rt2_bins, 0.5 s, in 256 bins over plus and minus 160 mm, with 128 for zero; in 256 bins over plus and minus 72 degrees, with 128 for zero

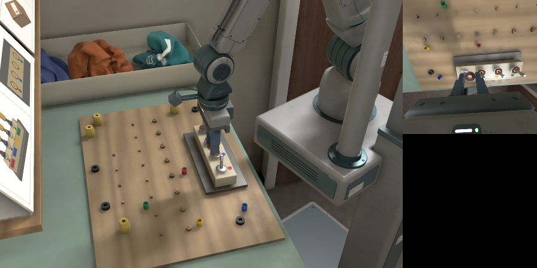R 146 375 124, 0 -1 -100, 93 -36 0, 25. Base. Camera -543 916 867, 63 -46 -63, -59 -81 0

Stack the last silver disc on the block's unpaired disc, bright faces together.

0 114 121 122 128 128 128 209 128 128 128
